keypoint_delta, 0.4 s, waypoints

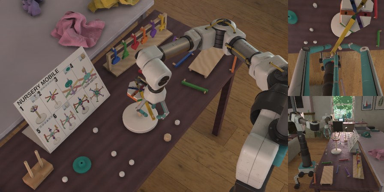R 25 1356 959, -5 99 14, 93 -1 38, 40, tips 0 -26 199, 23 13 199, -23 13 199. Base. Camera 1574, -1 79 61, 100 1 0

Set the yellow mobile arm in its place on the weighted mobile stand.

R500506501503500501495500497t500502500i498499500m502498500 B500500500
